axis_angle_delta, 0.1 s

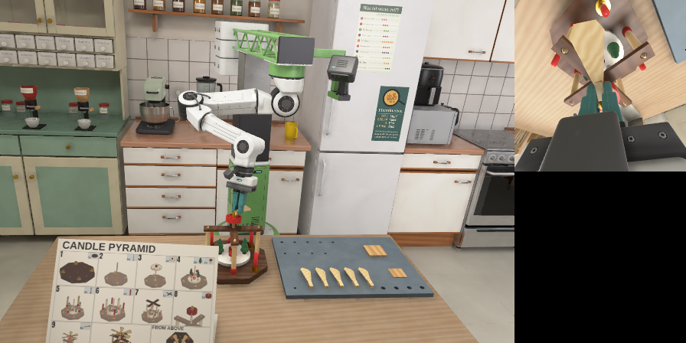R 614 -255 207, 17 -15 -97, 66 75 0, 11. Base. Camera 1811 -602 834, -88 30 -36, 30 95 6

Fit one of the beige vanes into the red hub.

position: 0.2 -0.2 -0.9; rotation: 0.73 0.55 -0.42 0.1; gripper: 0.0
base: 0.0 0.0 0.0
